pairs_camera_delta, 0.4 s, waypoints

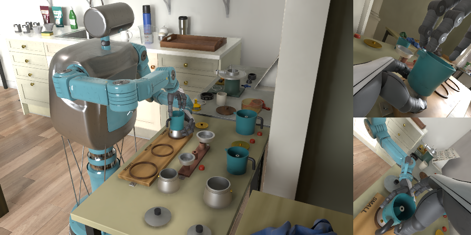R -1 -34 1431, 2 90 43, 50 -38 78, 82, tips 15 -2 124, 24 95 125, 6 96 125. L 5 59 1481, -61 61 -51, -77 -27 59, 56, tips 15 -11 124, 24 -79 126, 7 -84 125. Base. Camera 740, -2 -90 -44

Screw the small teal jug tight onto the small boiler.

R: position x=+2 y=+0 z=+1 rotation rx=-0.6 ry=-37.1 rz=-18.0 grip=+1 thumb thumb_x=+0 thumb_y=+0 thumb_z=+0 index index_x=+0 index_y=+1 index_z=+0 middle middle_x=+0 middle_y=+1 middle_z=+0 | L: position x=+0 y=+0 z=+0 rotation rx=-0.1 ry=+0.0 rz=+0.4 grip=-15 thumb thumb_x=+3 thumb_y=-42 thumb_z=-11 index index_x=-2 index_y=+22 index_z=-4 middle middle_x=-2 middle_y=+22 middle_z=-5 | base forward=+0 left=+0 turn_left=+0.0
